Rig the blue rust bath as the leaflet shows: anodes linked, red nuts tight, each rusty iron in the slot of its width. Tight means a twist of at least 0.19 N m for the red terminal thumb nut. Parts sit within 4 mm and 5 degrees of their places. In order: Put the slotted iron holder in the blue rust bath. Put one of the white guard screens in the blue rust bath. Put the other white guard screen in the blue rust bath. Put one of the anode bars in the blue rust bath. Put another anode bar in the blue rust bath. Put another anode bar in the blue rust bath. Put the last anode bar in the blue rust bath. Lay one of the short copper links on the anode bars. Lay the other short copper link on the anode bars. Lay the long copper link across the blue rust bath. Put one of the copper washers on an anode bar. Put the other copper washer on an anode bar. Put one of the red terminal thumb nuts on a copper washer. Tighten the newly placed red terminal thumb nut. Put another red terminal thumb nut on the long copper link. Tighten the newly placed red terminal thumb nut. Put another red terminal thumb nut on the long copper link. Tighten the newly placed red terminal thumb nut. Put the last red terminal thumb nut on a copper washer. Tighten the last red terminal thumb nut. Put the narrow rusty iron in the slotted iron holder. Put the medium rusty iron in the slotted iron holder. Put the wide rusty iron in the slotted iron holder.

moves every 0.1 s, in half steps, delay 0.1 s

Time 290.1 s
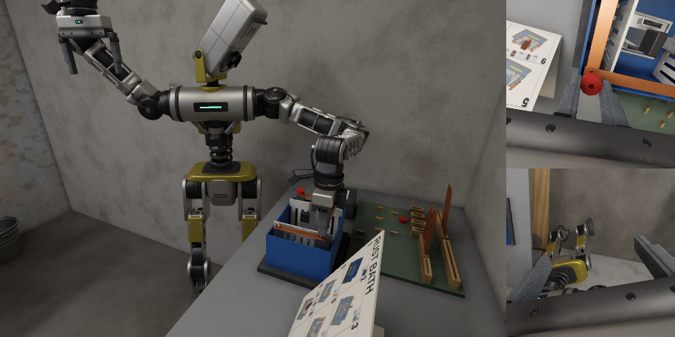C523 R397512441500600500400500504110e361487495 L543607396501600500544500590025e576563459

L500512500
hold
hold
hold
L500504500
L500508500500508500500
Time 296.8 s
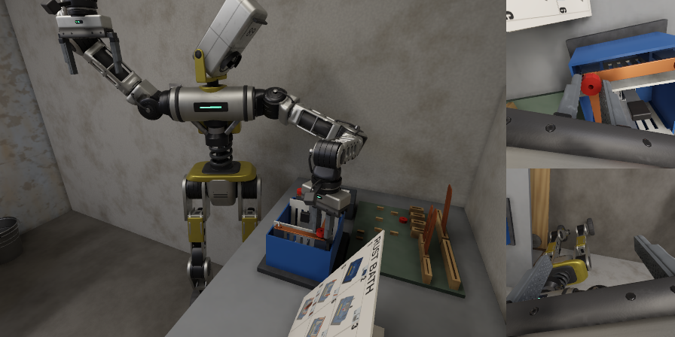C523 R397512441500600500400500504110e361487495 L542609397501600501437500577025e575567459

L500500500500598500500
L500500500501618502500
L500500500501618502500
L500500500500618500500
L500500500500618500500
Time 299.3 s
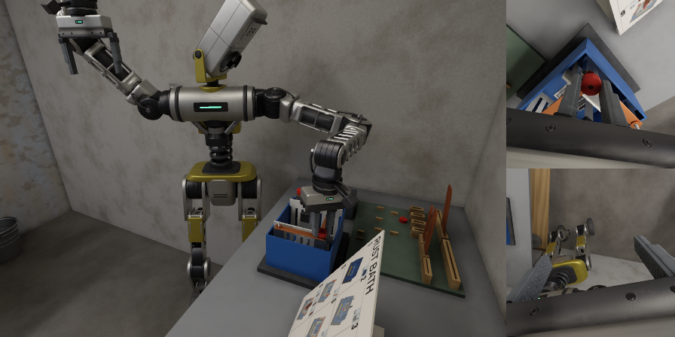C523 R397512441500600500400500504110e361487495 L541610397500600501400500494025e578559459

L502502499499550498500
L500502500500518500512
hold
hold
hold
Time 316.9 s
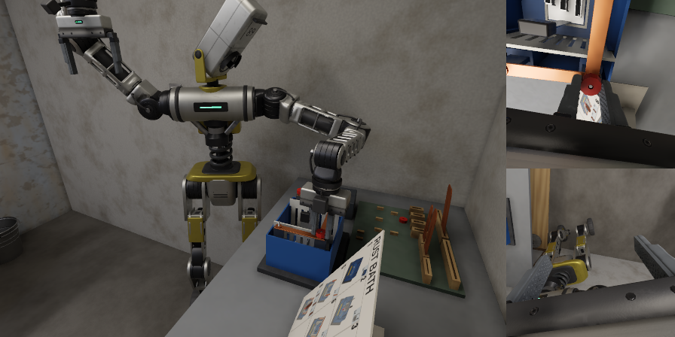C523 R397512441500600500400500504110e361487495 L541610396499600499579500439025e578562459

L503502501500618500500
L503502501500618500500
L503502501500618500500
L502502499500620500500
L502502499500620500500
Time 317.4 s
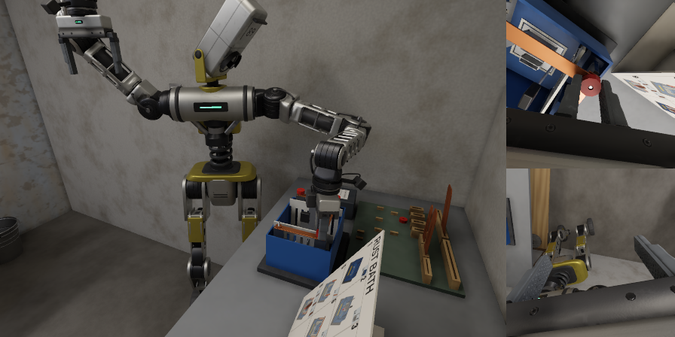C523 R397512441500600500400500504110e361487495 L541610397499600500481500402024e578560459

L503502501500618500500
L503502501500608500500
L503502501500568500500
L503502501499526498500
L503502501499508498500
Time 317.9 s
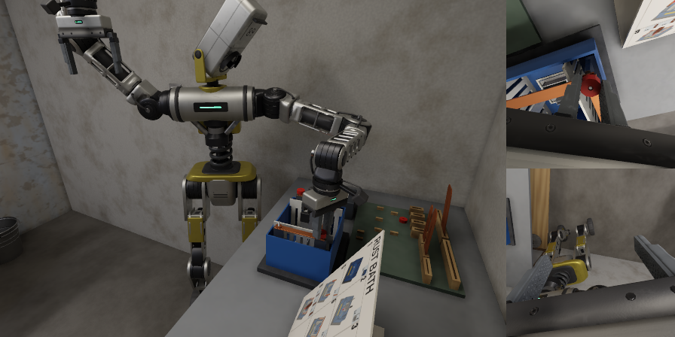C523 R397512441500600500400500504110e361487495 L541610397499600501415500448024e578559459

hold
hold
L503502501500504500513
hold
L500500500
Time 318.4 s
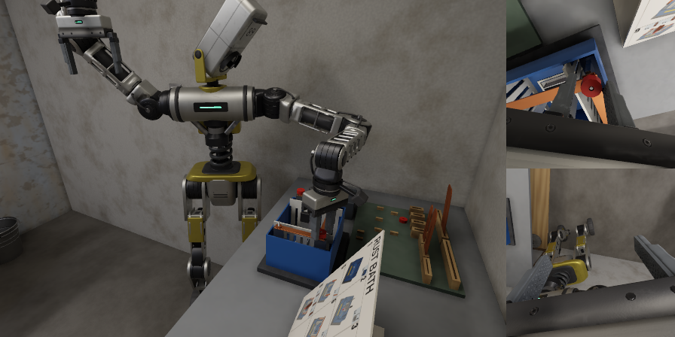C523 R397512441500600500400500504110e361487495 L542611397499600501414500449037e578559459

Le502490499
L497494499
L500476500
L503458503500498500505
L519444518500494500500
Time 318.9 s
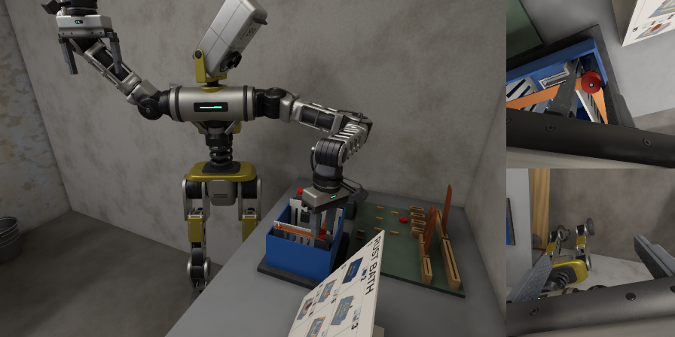C523 R397512441500600500400500504110e361487495 L542607397499600501413500450040e578557459

L538442536500492500500
L558458557500488500500
L571478571500484500500
L577488575502482499500
L577490575502484499500
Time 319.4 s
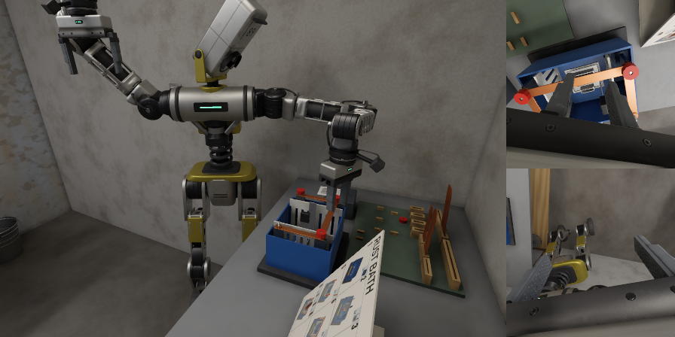C523 R397512441500600500400500504110e361487495 L555596411499600500419500441042e587551472

L579492574500484500500
L581498574500482500500
L584504570500482500500
L584510566502482499500
L587516562502482499500
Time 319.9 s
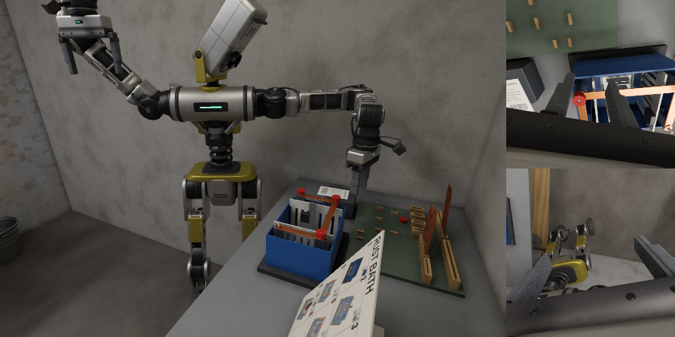C523 R397512441500600500400500504110e361487495 L577596431500600500430500428042e593541499

L590522559500484500500
L590530554500484500500
L590536550500484500500e493486538
L588542546500484500500e495494524
L589546543500484500500e498498514
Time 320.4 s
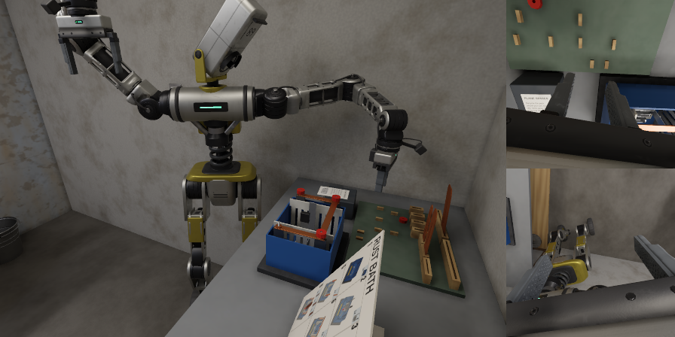C523 R397512441500600500400500504110e361487495 L601604446499600500442500418042e592534515

L589548542499484498500
L588548540499486498500
L587552538502486499500
L582560536502484499500
L566574530499488498500
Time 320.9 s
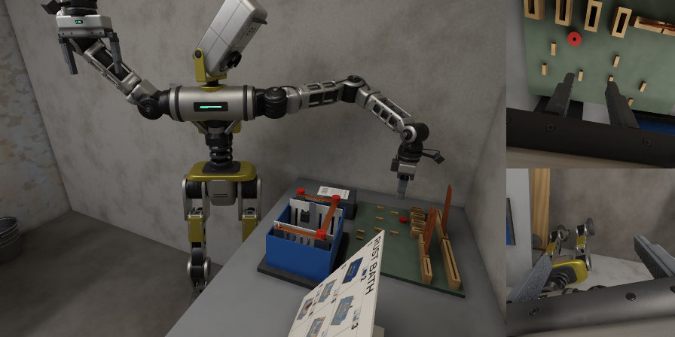C523 R397512441500600500400500504110e361487495 L625617457499600501455500411042e592534515

L549584522499492498500
L526576510
L510560502
L501532502
L500510500
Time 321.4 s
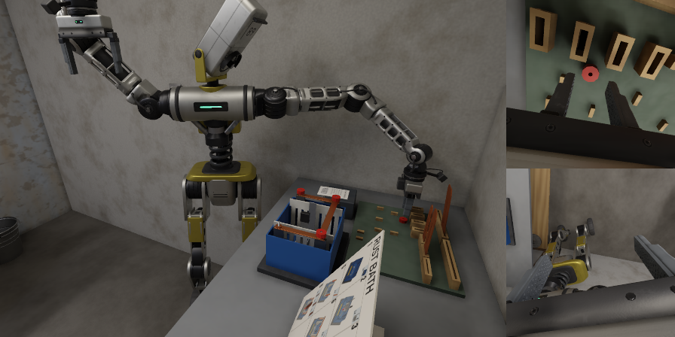C523 R397512441500600500400500504110e361487495 L634636461499600500459500409042e593541505

hold
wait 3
L498500501
hold
L498500501
hold
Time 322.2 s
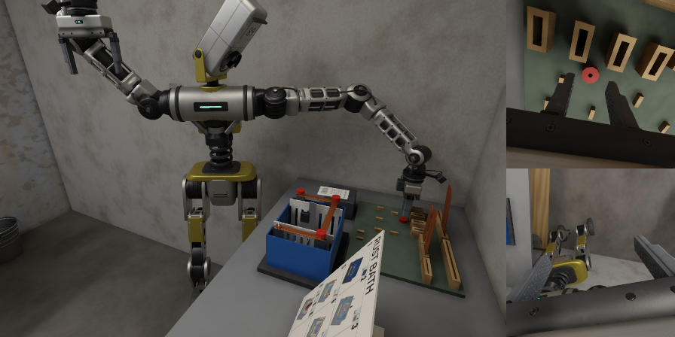C523 R397512441500600500400500504110e361487495 L634637461500600500459500409042e594541505

hold
L500516500
L502532499499498498500
L502538499
L500534500
L500526500
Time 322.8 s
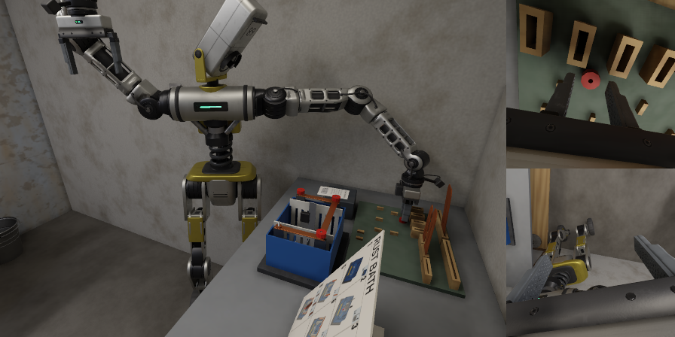C523 R397512441500600500400500504110e361487495 L634642461500600500460500408042e594543502

L500518500
L500510500
hold
hold
L500498500500500500460
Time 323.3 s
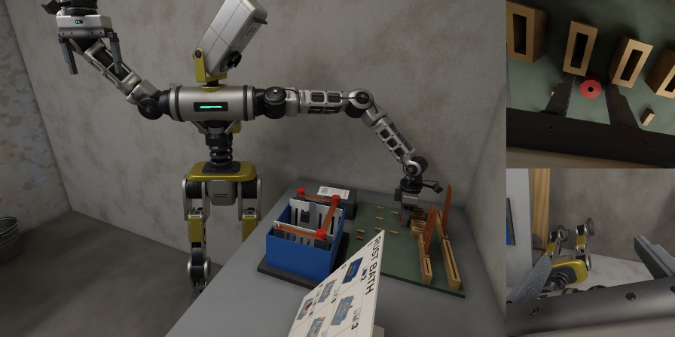C523 R397512441500600500400500504110e361487495 L634646461500600500460500408042e594545499

L500498500500500500460
L500500500500500500467
hold
L500498500
L500482500
L500464500
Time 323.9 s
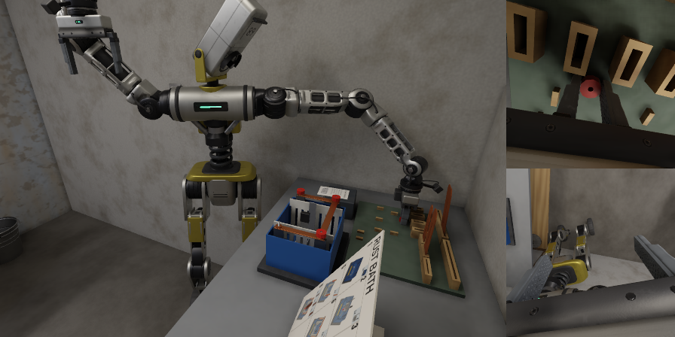C523 R397512441500600500400500504110e361487495 L634646461500600500460500408026e594545499

L500458500
L500464500
L500480500
hold
L500500500
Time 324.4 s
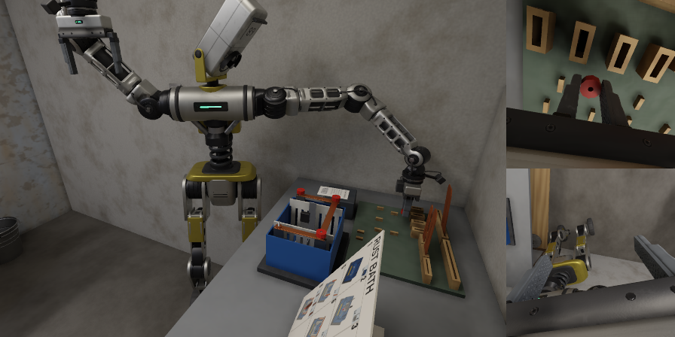C523 R397512441500600500400500504110e361487495 L634638461501600500460500408026e594541504

hold
L497496499
L491472495500498500500
L482446488500494500500e498484534
L455440472501480502500e496486535
L428448456501466502500
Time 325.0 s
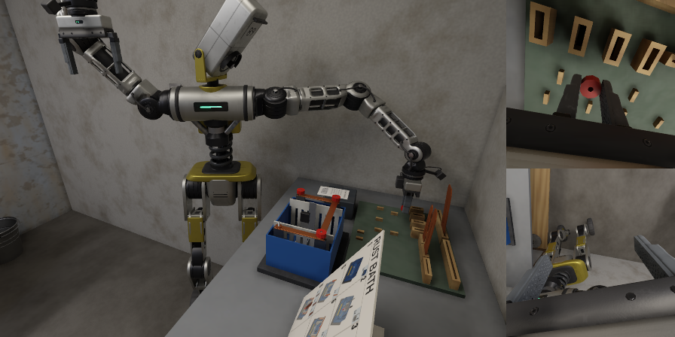C523 R397512441500600500400500504110e361487495 L632632460501600500462500408026e593539508

L416454448500460500500
L413456447500458500500
L413458447501458502500
L413460447501460502500
L413460447499460503500
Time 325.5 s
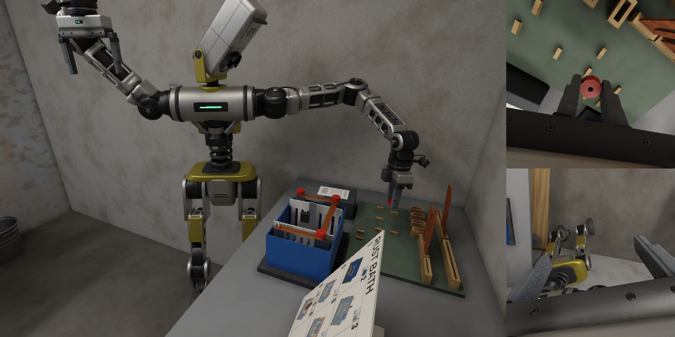C523 R397512441500600500400500504110e361487495 L610618446501600500497500400026e593536511

L411460448498458501500
L407462449500458500500
L406464452500458500500
L405466455501458502500
L403468458501458502500
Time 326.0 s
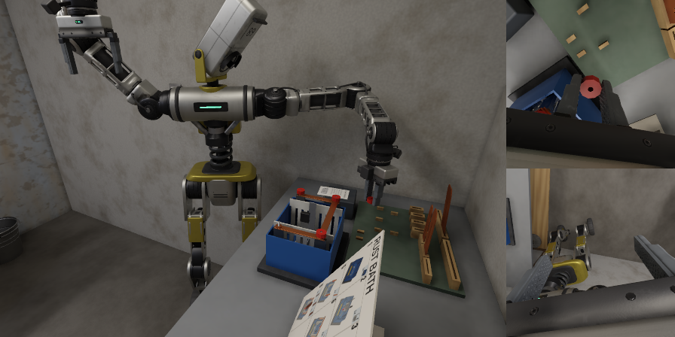C523 R397512441500600500400500504110e361487495 L586608432501600500534500406026e593540503

L402470461500458500500
L400472463500456500500
L399474464498456501500
L398476467498456501500e482518425
L396480472501456502500
